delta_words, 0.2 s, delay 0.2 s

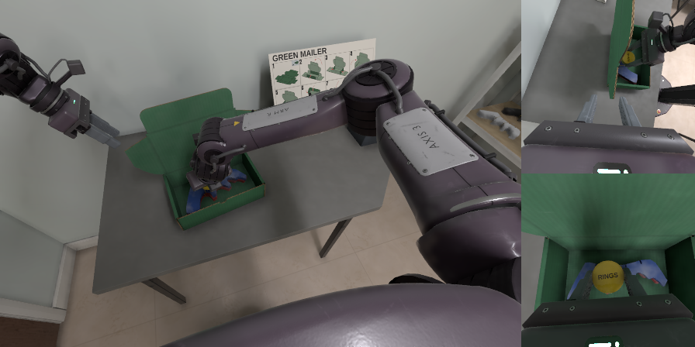R -160 580 412, -26 87 42, 86 0 52, 54. L -364 407 418, 44 89 12, 44 -10 -89, 40. Base. Head -17 53. Camera 650, 0 80 60, 100 0 0

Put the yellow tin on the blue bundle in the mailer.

R down 23 near 1 tipaway 0 open 17 L right 0 tipaway 0 B500500500
